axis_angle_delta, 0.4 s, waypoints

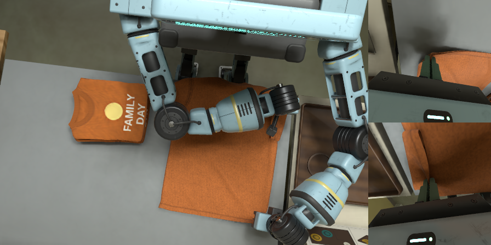R 263 196 832, -5 11 -99, 3 -99 -11, 4. L 616 185 838, 0 -15 -99, -10 -98 15, 2. Base. Camera 476 -81 2002, -11 -1 -99, -12 99 0

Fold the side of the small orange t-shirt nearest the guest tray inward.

right position: 0.0 0.0 0.0; rotation: 0.97 -0.05 -0.26 0.1; gripper: 0.0
left position: 0.0 0.1 0.0; rotation: 0.15 0.14 0.98 0.1; gripper: 0.0
base: -0.1 0.0 0.0
